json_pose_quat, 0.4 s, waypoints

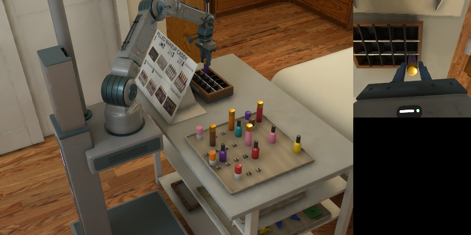R 610 342 103, 0 0 -100, -12 99 0, 35. Camera -311 -1345 1161, 33 74 -59, 90 -44 -5
{"arm": {"position": [0.610, 0.342, 0.103], "rotation": [0.002, 0.059, -0.998, -0.001], "gripper": 0.035}}

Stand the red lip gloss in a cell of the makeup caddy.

{"arm": {"position": [0.611, 0.327, 0.161], "rotation": [0.001, 0.059, -0.998, -0.002]}}
